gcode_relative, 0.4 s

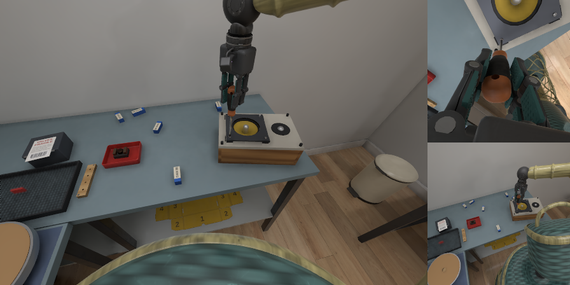R 600 -28 287, -1 2 -100, -66 -75 -1, 30. Base. Head 3 46. Camera 130 4 569, 69 4 -72, 6 -100 0

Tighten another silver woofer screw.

G91 G1 X1.5 Y0.7 Z5.9 A0.0 B-0.2 C-28.2 S0.1
